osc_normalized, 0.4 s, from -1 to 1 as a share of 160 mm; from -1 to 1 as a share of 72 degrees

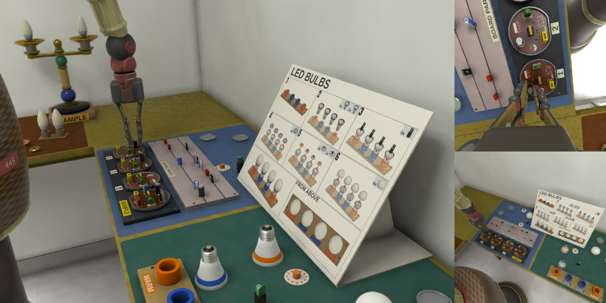R 288 475 833, 0 0 -100, -95 -31 0, 13. Base. Camera 735 -705 1286, -13 91 -39, 99 11 -6

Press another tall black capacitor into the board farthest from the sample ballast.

[-0.001, -0.008, -0.038, 0.000, 0.000, 0.000, 1.00, 0.000, 0.000, 0.000]
